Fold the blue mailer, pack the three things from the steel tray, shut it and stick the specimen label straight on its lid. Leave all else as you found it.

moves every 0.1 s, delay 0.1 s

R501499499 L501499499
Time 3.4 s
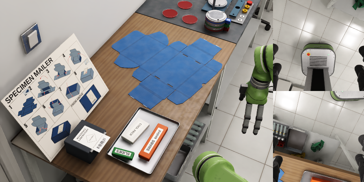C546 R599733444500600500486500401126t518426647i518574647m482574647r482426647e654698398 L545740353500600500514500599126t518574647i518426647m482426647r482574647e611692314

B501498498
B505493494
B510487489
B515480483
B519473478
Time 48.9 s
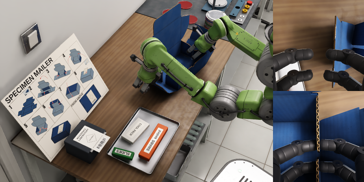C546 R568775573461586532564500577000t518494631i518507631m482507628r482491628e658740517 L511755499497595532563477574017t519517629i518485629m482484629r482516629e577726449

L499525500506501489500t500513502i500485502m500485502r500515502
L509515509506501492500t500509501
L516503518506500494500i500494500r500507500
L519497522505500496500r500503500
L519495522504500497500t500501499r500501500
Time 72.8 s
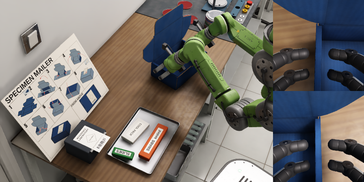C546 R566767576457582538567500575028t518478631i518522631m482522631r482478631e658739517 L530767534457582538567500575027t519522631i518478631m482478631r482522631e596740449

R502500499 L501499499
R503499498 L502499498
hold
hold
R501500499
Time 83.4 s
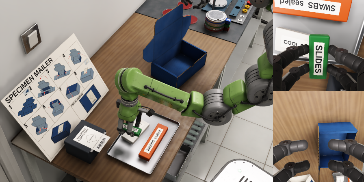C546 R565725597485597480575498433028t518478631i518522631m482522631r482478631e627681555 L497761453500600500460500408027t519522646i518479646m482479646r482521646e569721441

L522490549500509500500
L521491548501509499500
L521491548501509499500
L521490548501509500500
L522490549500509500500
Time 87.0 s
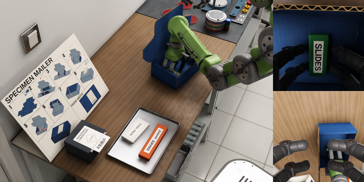C546 R566725597485597479575498433028t518478631i518522631m482522631r482478631e627681555 L544776545500600500433500425041t519528646i518472647m482472647r482528647e582719477

L501470498
L503466495
L504465490t500503500i500497500m500497500r500503500
L499466479t500508500i500491500m500492500r500509500
L490470467t500513500i500486500m500487500r500514500
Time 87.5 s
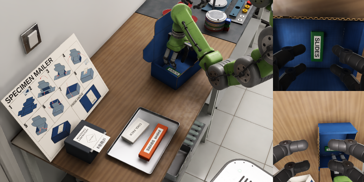C546 R566725597485597479575498433028t518478631i518522631m482522631r482478631e627681555 L545759542500600501433500426044t519530646i518470647m482470647r482530647e582718477

L481481459t500513500i500487500m500487500r500513500
L475492456
L473498455499504500500
L474499455499509500500
L477501457499520500500
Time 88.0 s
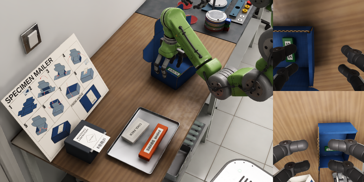C546 R566725597485597479575498433028t518478631i518522631m482522631r482478631e627681555 L534752521500600501430500428072t519545647i518456647m482456647r482544647e580718466

L480503459499529500500
L481504459499533500500
L481504459499535500500
L480504459500535501500
L480504459500535501500
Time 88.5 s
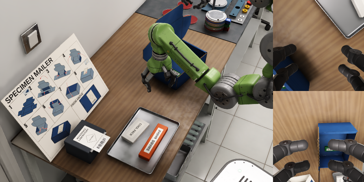C546 R566725597485597479575498433028t518478631i518522631m482522631r482478631e627681555 L523754499501600500403501476073t519545646i518456647m482456647r482544647e581717455

L481504459499535501500
L481504459499534501500
L481504460500534500500
L481504460500534500500
L480505463499528501500
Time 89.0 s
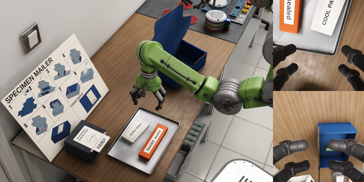C546 R566725597485597479575498433028t518478631i518522631m482522631r482478631e627681555 L512757477501600501408500539073t519545646i518456647m482456647r482544647e580715447

L480508466499521501500
L480512471500511501500
L481514476
L489509486
L497503495499500500500
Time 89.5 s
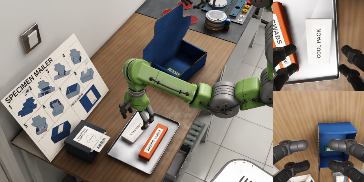C546 R565725597485597480575498433028t518478631i518522631m482522631r482478631e627681555 L501763461500600501421500561073t519545646i518456647m482456647r482544647e575715443

hold
Le504478499
Le504480499
Le504479499
hold
hold
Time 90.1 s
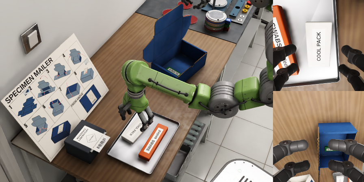C546 R565725597485597480575498433028t518478631i518522631m482522631r482478631e627681555 L501763461500600500421500561073t519545646i518456647m482456647r482544647e575715443

L501515500500498501500t500499500i500501500m500501500r500499500
L501530501500497501500
L501530501501497500500
L501521500t500497500i500503500m500503500r500497500
L503512498i500504500m500504500r500496500
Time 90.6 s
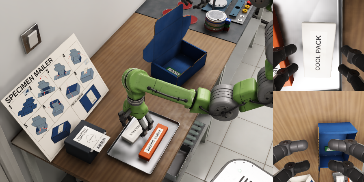C546 R565725597485597480575498433028t518478631i518522631m482522631r482478631e627681555 L501774461501600500419500558071t519544647i518456647m482457647r482543647e575718443

L504503497t500493499i500510499m500510499r500490499
L505500496t500498500i500502500m500502500r500498500
L505500496i500499500m500499500r500501500
L503502498r500503500
L501505499m500498500
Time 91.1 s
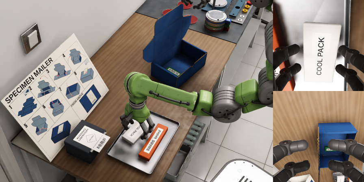C546 R566725597485597480575498433028t518478631i518522631m482522631r482478631e627681555 L503776460500600500419500558063t519540646i518461646m482461647r482539647e578720442

L501504500
hold
hold
Lt500497500i500503500m500503500r500497500
Lt500495500i500505500m500505500r500495500
Lt500495500m500505500r500495500
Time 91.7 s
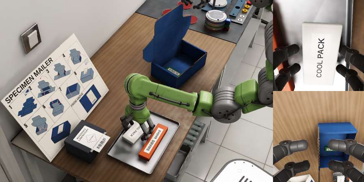C546 R565725597485597480575498433028t518478631i518522631m482522631r482478631e627681555 L503778460500600500419500558061t519539647i518462646m482461647r482539646e578720442

Lt500495500i500505500m500505500r500495500
Lt499500500i500505500m500501500r500495500
Lt500497500m500504500
Lt500492498i500510498m500511498r500490498
Lt500487498i500516497m500518497r500484497
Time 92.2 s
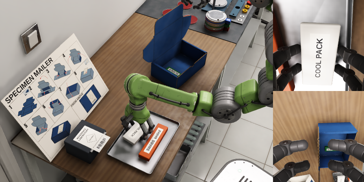C546 R565725597485597480575498433028t518478631i518522631m482522631r482478631e627681555 L503778460500600500419500558055t518536647i518465647m482464647r482535647e578720442

Li500517496m500518496r500483496
L501494499t500488498
L501487499
L500471500
L501461500
L501471500
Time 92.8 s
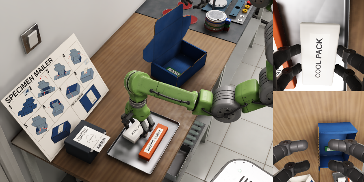C546 R565725597485597480575498433028t518478631i518522631m482522631r482478631e627681555 L502772460500600500419500558053t518535647i518466646m482465646r482534646e578719442

L501488500
L501498500
hold
hold
hold
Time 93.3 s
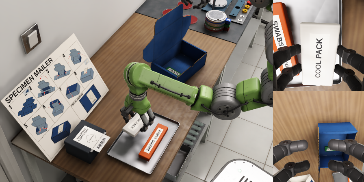C546 R565725597485597480575498433028t518478631i518522631m482522631r482478631e627681555 L503765460500600500419500558053t518535647i518466646m482465646r482534646e577716443

L508493519500502500500
L515487539500503500500
L518485548499503501500
L519486548500503500500
L518485548501503500500
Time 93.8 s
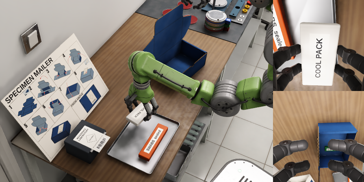C546 R565725597485597480575498433028t518478631i518522631m482522631r482478631e627681555 L507761473500600500421500561053t518535647i518466646m482465646r482534646e578715447

L518486547500503500500
L518486547500504500500
L518486546501504499500
L522489544
L528493542501501500500
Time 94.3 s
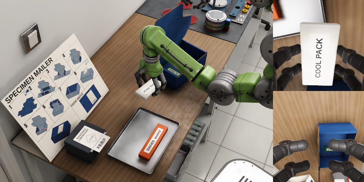C546 R565725597485597480575498433028t518478631i518522631m482522631r482478631e627681555 L516754499500600499425500566053t518535647i518466646m482465646r482534646e577712456

L532497540
L533498539
L534499538
L534499538
L534499539
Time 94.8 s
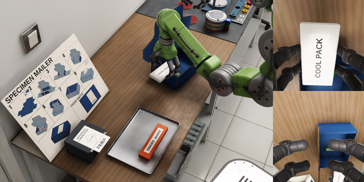C546 R566725597485597480575498433028t518478631i518522631m482522631r482478631e627681555 L532752522500600500425500567053t518535647i518466646m482465646r482534646e580711465

L533499539
L533499538
L533499538
L531502537
L525507534
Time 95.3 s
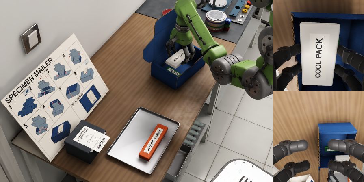C546 R566725597485597480575498433028t518478631i518522631m482522631r482478631e627681555 L550752543500600499425500567053t518535647i518466646m482465646r482534646e584710477

L517515528
L509521521
L502529513
L498533506
L497535502
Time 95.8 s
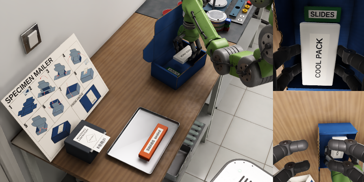C546 R566725597485597480575498433028t518478631i518522631m482522631r482478631e627682555 L558762558500600499426500567053t518535647i518466646m482465646r482534646e585709487

L497533500
L498525498
L498516497t500491498i500513498m500513498r500488498
L499508497t500497500i500504500m500504500r500496500
Lt500501500i500499500m500499500r500501500
